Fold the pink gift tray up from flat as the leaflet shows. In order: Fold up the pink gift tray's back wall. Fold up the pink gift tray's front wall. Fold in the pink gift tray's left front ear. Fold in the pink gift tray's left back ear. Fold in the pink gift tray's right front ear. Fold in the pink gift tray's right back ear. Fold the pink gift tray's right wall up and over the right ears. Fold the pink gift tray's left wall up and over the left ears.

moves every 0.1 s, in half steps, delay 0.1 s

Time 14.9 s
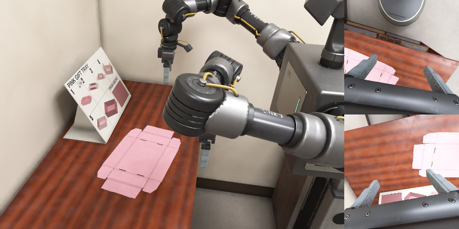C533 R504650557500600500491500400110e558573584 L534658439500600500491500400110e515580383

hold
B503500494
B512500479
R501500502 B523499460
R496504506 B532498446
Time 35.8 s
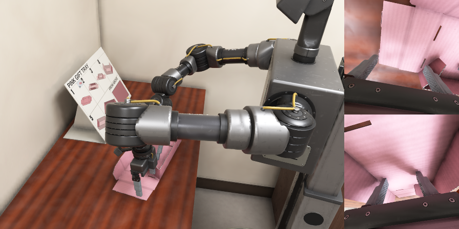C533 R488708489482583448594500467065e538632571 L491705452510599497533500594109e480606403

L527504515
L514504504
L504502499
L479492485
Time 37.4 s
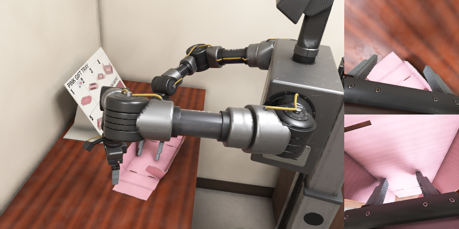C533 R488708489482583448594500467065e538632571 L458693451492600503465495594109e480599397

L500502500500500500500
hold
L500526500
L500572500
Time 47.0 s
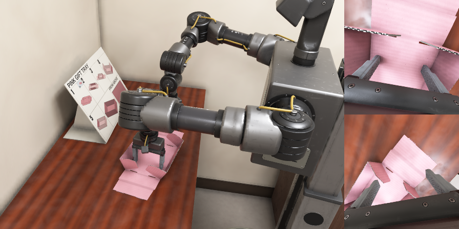C533 R504690525493600502581504558093e535596572 L489709480500600500406500533097e484612426

R511504555499460490467
R510508551500460492500
R510512549500460494469
R512518549501462496500
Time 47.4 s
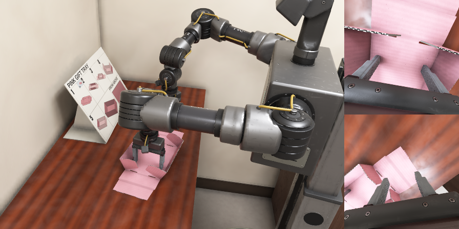C533 R506691535498600501562501578046e539596579 L489709480500600500406500533097e484612426

R514526550501462496471
R515534552501462498500
R515544546501462498483
R508554529502474499500
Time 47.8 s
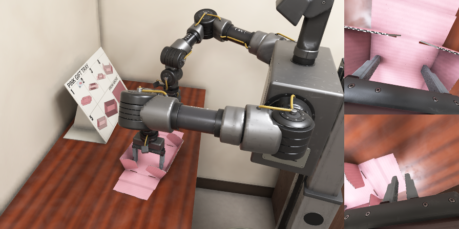C533 R509698545500600501539499592006e543599584 L489709480500600500406500533097e484612426

R503558512502486499500
R498540501
hold
hold
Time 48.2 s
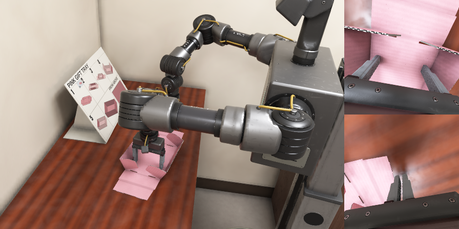C533 R509705546500600502533498594006e543604584 L489709480500600500406500533097e484612426

hold
R498510499e497502497
R497520497e494508493
R497524497e493514491
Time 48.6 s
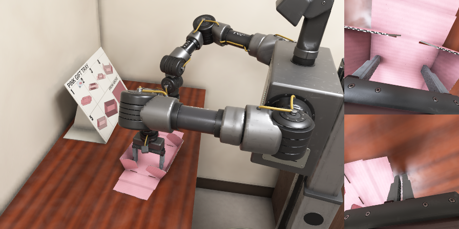C533 R509707546500600502533498594006e542605584 L489709480500600500406500533097e484612426

R497520497e495512495
R497514490
R494506487
R494504487
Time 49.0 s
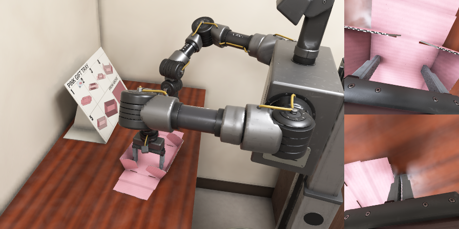C533 R509709545500600502534498594005e541606582 L489709480500600500406500533097e484612426

R495502489
R495494491
R496486493
R498488501
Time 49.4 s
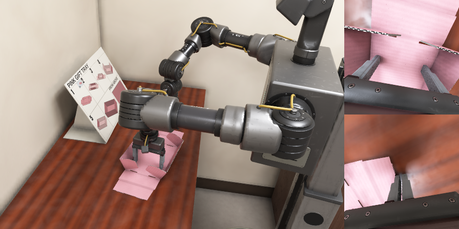C533 R509708544501600503534497594005e541606582 L489709480500600500406500533097e484612426

R502498506
R502510508
R499516504
R495512495
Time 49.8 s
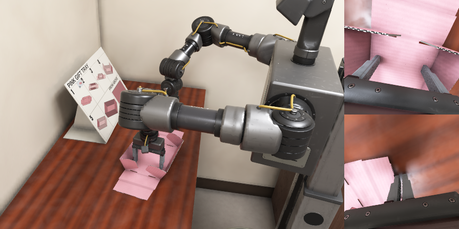C533 R509709545501600502533498594005e542606583 L489709480500600500406500533097e484612426

R494504485
R494498485496500501500
R495490489490500503500
R495482489485500504500
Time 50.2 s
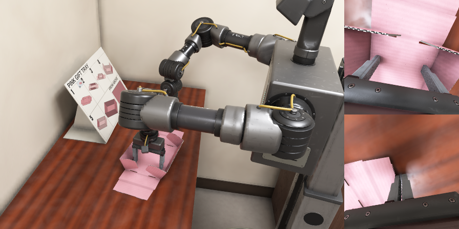C533 R509709544500600500534500594004e542606583 L489709480500600500406500533097e484612426

R494476487481500507500
R494472485479500508500
R493472483479498508500
R490474480481498505500
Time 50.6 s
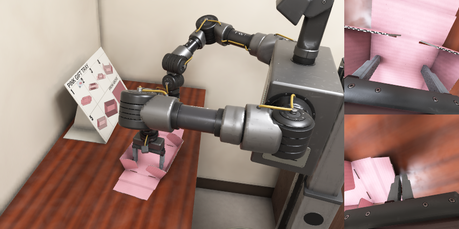C533 R508704542495599488533513594005e548605590 L489709480500600500406500533097e484612426

R489478476483500505500
R487484470
R487490468494500502507
R487482468498500501500
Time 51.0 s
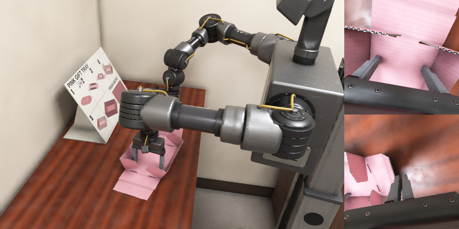C533 R507700538493598481532521592005e549605591 L489709480500600500406500533097e484612426

R488468472500500500520
R487458470506500498500e475462472
R486458465512500497512e462456455
R483466455517500493500
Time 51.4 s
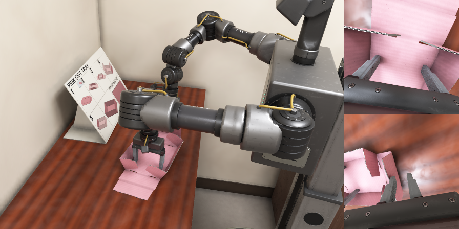C533 R504692531494599485533516593036e544599585 L489709480500600500406500533097e484612426

R484476459519500493500
R502500506
R519520559
R527532582
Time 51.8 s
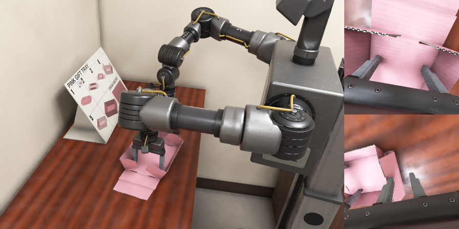C533 R504691532497600493533508594036e541596581 L489709480500600501406500533097e484612426

R524534570
R517532553
R515528546 L501506498500502500507
R511518532 L498470494
